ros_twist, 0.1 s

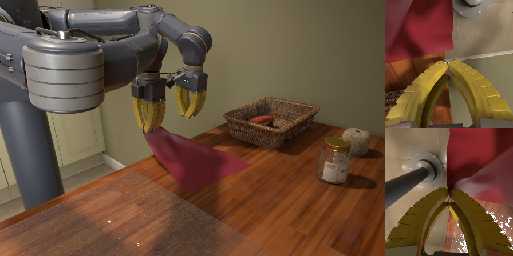R 440 -219 90, -7 10 -99, 60 -79 -12, 1. L 575 -122 89, -9 13 -99, -62 77 15, 0. Camera 458 -991 397, 14 92 -38, 99 -15 -1

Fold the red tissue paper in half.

right_twist: {linear: {x: 0.005, y: 0.002, z: 0.021}, angular: {x: 0.11, y: 0.03, z: 0.00}}
right_gripper: {position: 0.000}
left_twist: {linear: {x: 0.009, y: 0.001, z: 0.024}, angular: {x: 0.08, y: 0.05, z: 0.00}}
left_gripper: {position: 0.000}
